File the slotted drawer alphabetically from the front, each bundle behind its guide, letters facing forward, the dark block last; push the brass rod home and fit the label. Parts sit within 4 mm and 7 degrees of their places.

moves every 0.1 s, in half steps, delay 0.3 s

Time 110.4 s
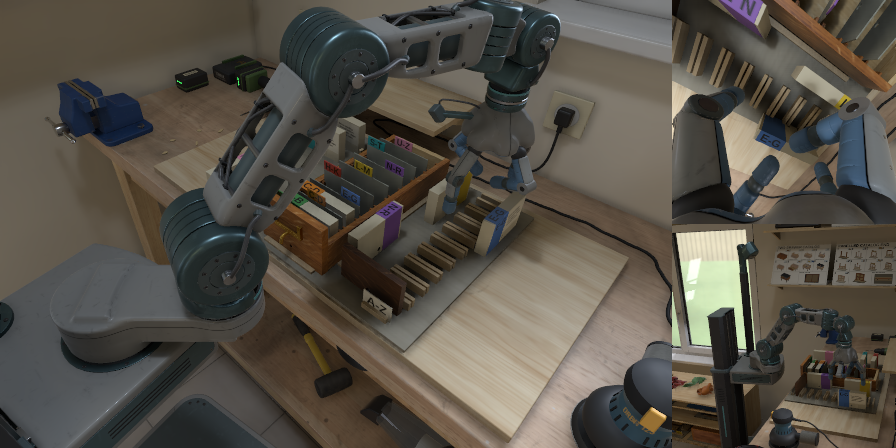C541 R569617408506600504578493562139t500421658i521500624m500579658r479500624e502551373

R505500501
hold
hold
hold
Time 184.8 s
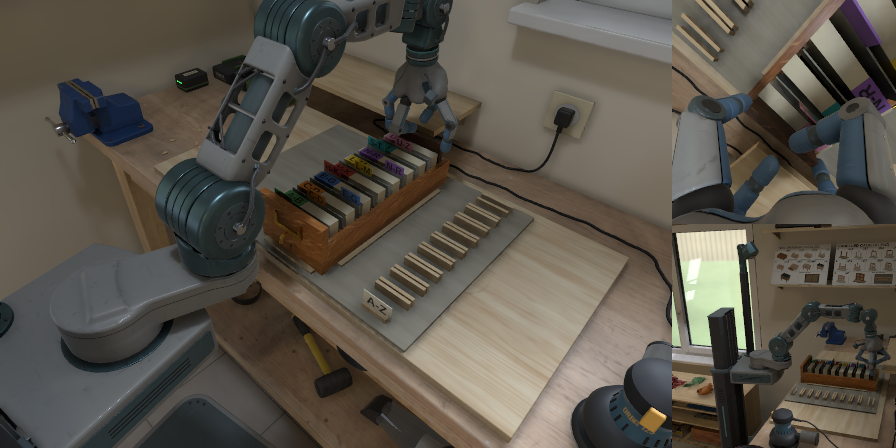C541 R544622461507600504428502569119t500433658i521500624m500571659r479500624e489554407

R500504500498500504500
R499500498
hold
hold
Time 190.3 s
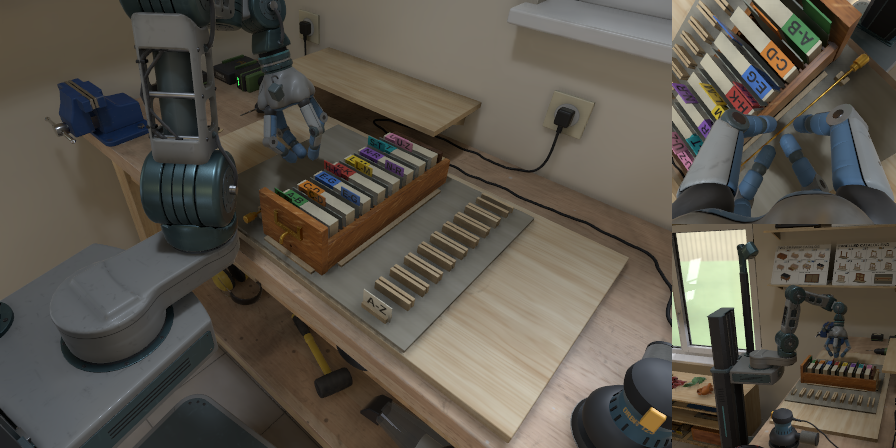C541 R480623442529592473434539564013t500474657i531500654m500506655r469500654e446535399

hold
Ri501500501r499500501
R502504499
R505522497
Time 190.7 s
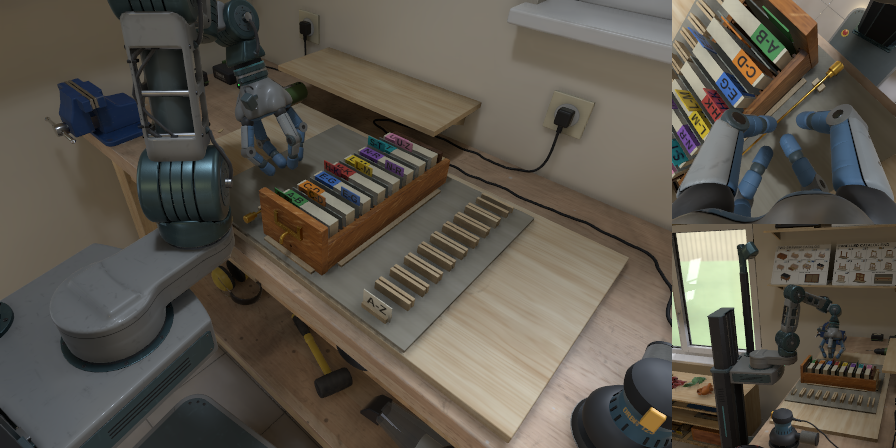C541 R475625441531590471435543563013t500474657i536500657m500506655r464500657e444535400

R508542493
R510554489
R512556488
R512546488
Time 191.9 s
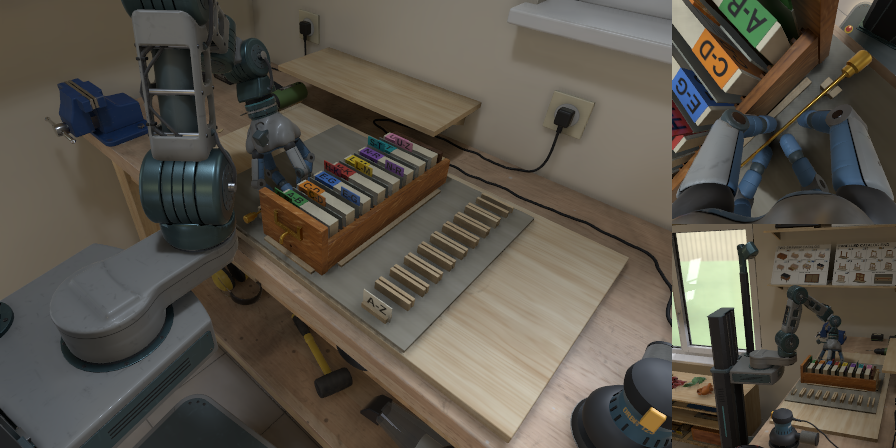C541 R478640437530591470435542563013t500474657i537500658m500506655r463500658e447537404

Rt500506499
Rt500508498i500500499
Rt500510497
Rt500511496i501500499r500500499
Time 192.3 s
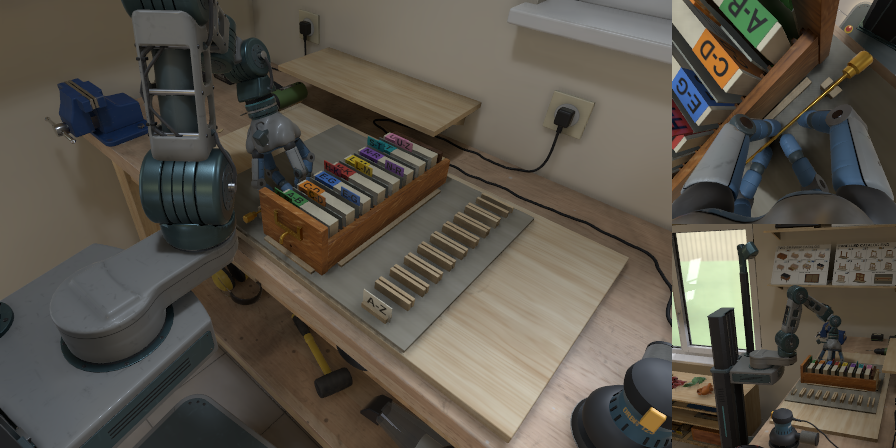C541 R478640437530591470435542563005t500482659i537500658m500506655r463500658e447537404

Rt500511494
Rt500510493i501500500
Rt500509493i501500501r499500500
hold
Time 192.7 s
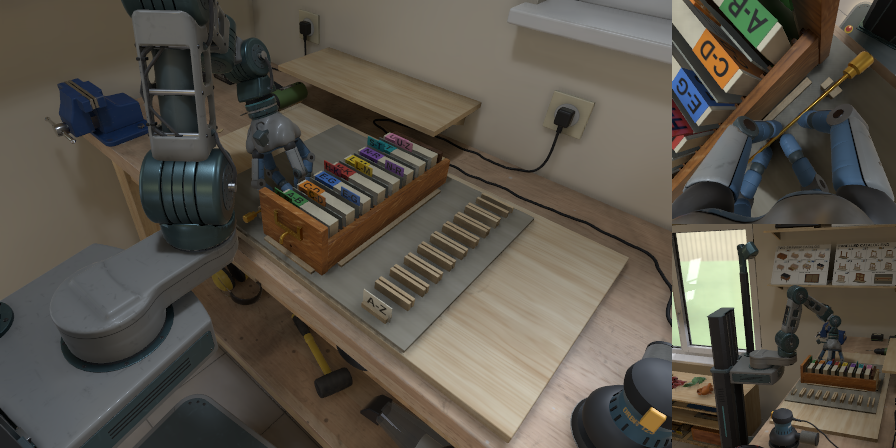C541 R478640437530591471435542563003t500484659i537500657m500506655r463500657e447537404

hold
hold
R500494500
R500484500
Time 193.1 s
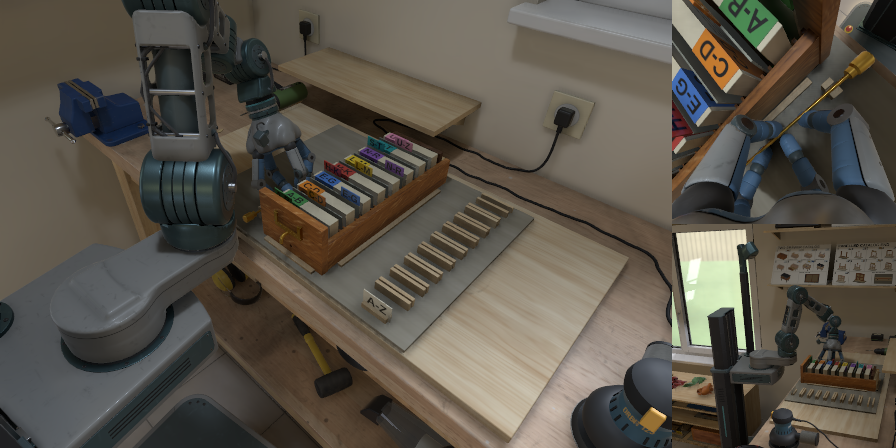C541 R478640437530591470435542563003t500484657i537500657m500506655r463500657e447537404

R498472501
R500468500
R500470500
R500482500
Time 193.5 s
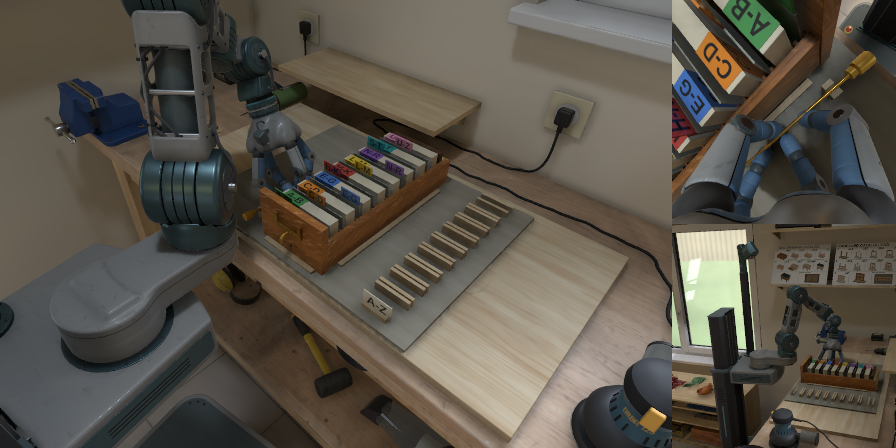C541 R478638437530591471435542563002t500485656i537500657m500506655r463500657e447536402

hold
hold
R496500505506500506500
R488500512512500512500
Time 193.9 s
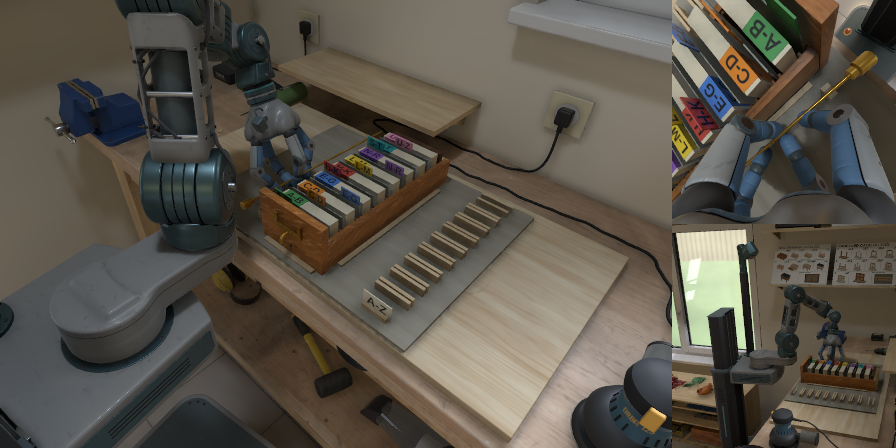C541 R478633437530591471435542563002t500485656i537500657m500506655r463500657e447536400

R485500514516500516500
R484502516519500517500
R484502516520500518500
R483502515518500519500
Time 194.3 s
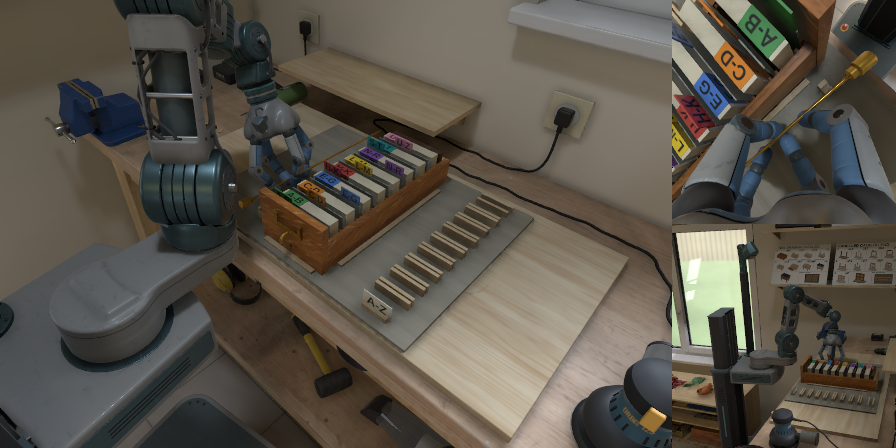C541 R476634439525594476432535565002t500485656i537500657m500506655r463500657e448535396

R484502516518500519500
R484502516518500519500
R485502514517500518500
R488502512514500515500
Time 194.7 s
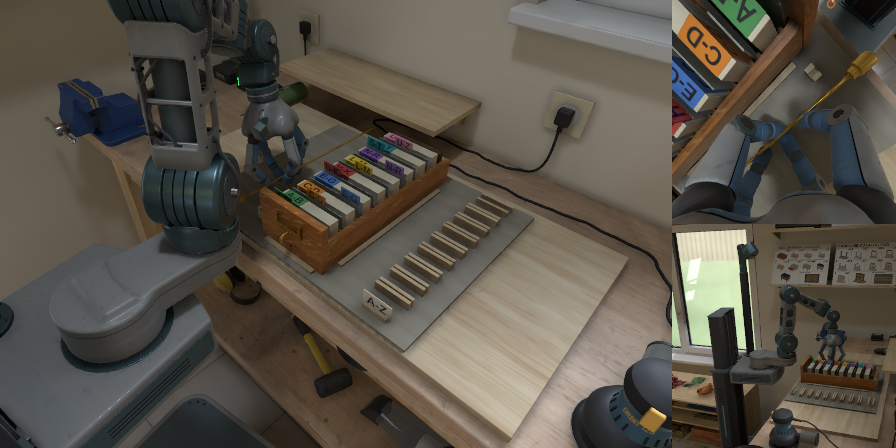C541 R473634443513599489429517568002t500485656i537500657m500506655r463500657e450534389

R493500508510502508500
hold
hold
hold
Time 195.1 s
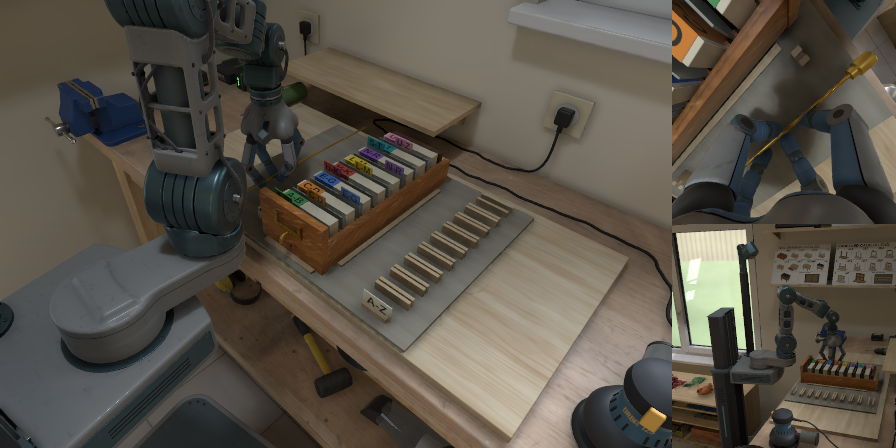C541 R469635446501600500428501569002t500485656i537500657m500506655r463500657e452534385

hold
B494500500
B485500500
B474500500
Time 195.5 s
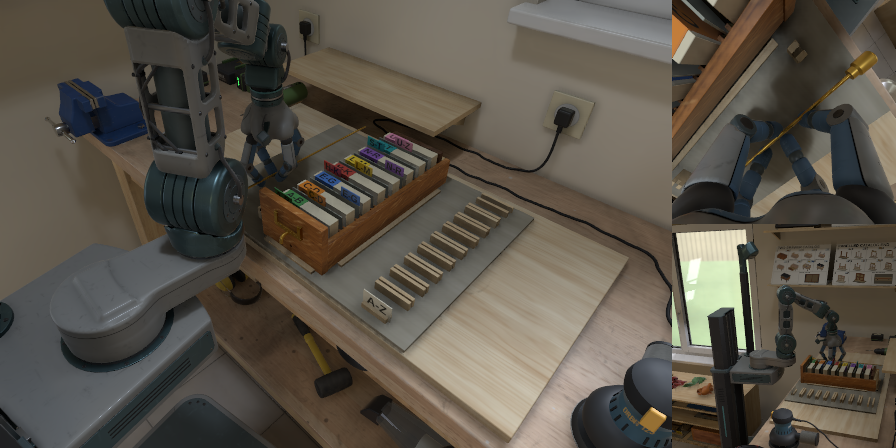C541 R469635446501600501428500570002t500485656i537500657m500506655r463500657e452534385

R498498497 B464500501
B456500501
B449500501
B442500501
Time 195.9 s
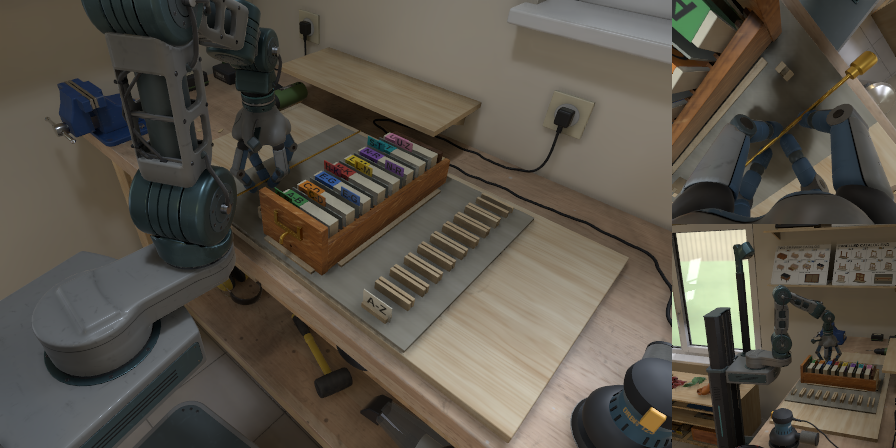C541 R463635437501600501428500570002t500485656i537500657m500506655r463500657e445534376

B438500501
B435500501
B434500501
B436500501
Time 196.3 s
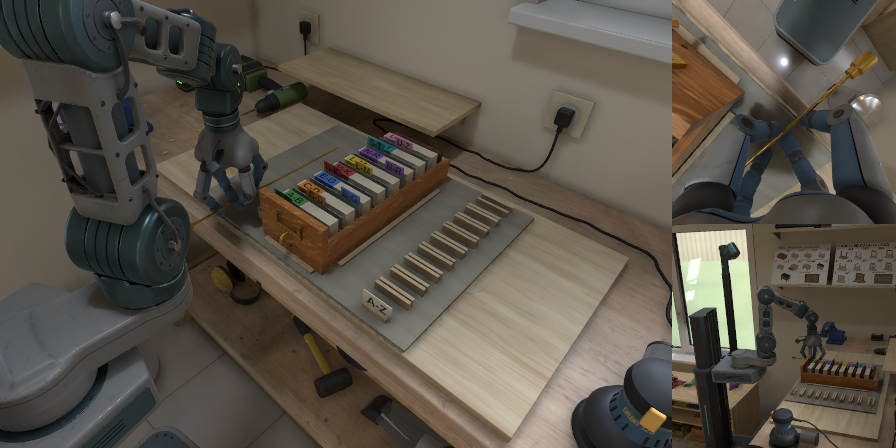C541 R448635416501600501428500570002t500485656i537500657m500506655r463500657e431534355

B439500501
B443500501
B449500501
B457500500
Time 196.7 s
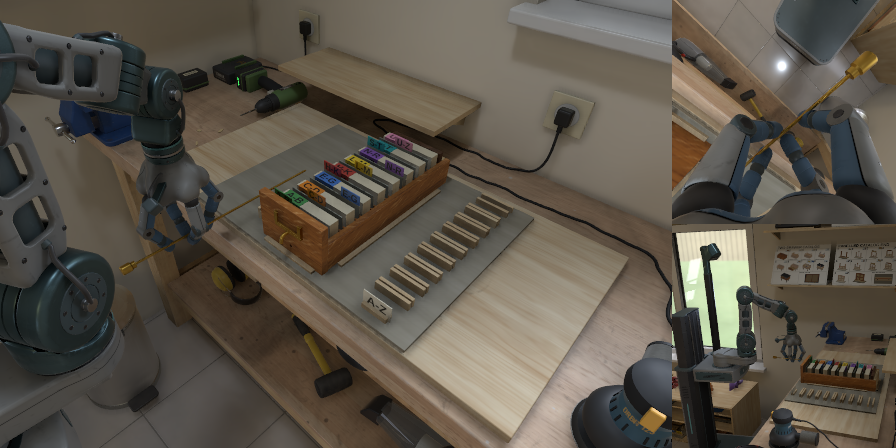C541 R432635393501600501428500570002t500485656i537500657m500506655r463500657e414534332

B466500500
B476500500
B487500500
hold
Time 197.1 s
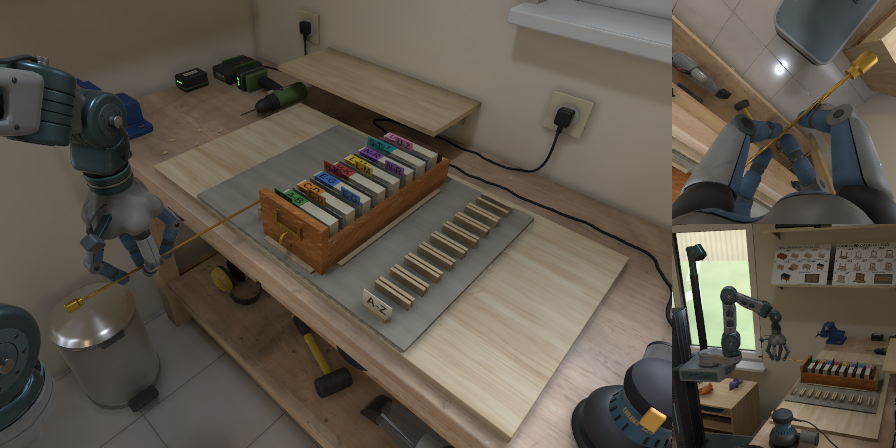C541 R420635377501600501428500569002t500485656i537500657m500506655r463500657e403534316

hold
hold
hold
hold
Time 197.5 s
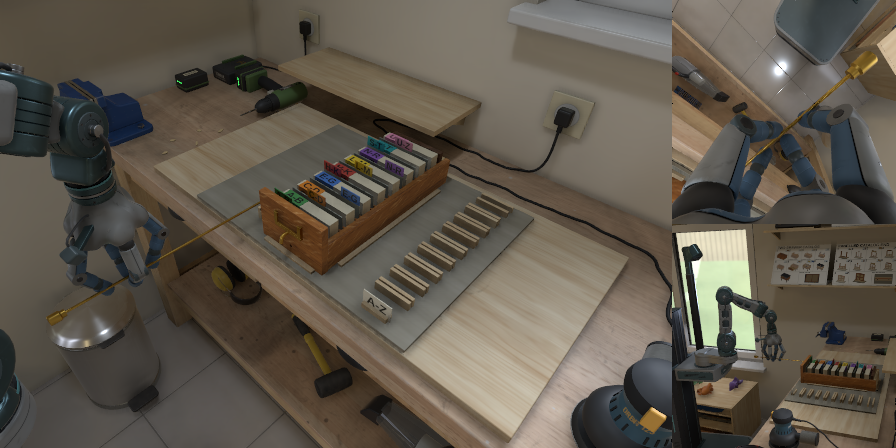C541 R418635374501600501428500569002t500485656i537500657m500506655r463500657e401534313

hold
R484502484
R468504465
R457504446
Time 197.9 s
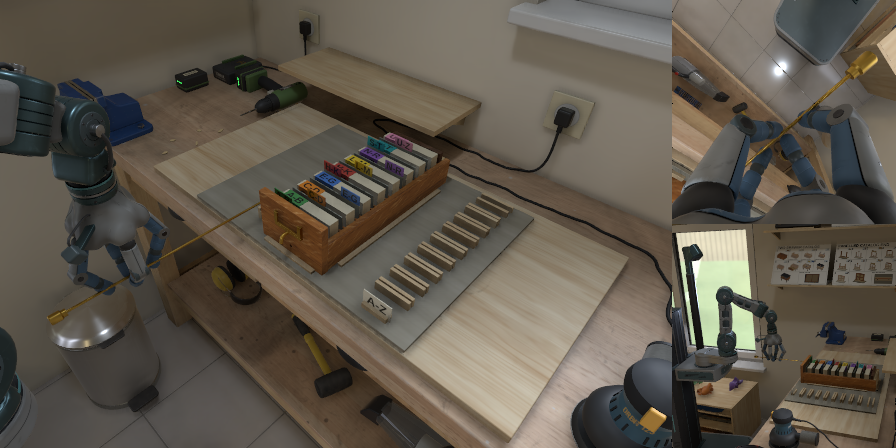C541 R419635374501600501428500569002t500485656i537500657m500506655r463500657e401534313

R461506437498500501500
R485510430e513504435
R514512429e530504436
R544514428e533502441
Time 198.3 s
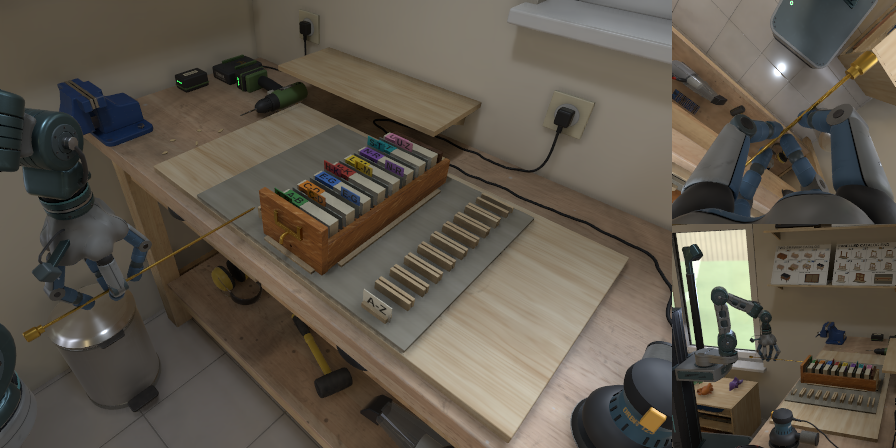C541 R411636364501600501428500570002t500485656i537500657m500506655r463500657e398534302

R557514432e530500448
R557514439e525498460
R551510452e518496471
R542506480e516496495
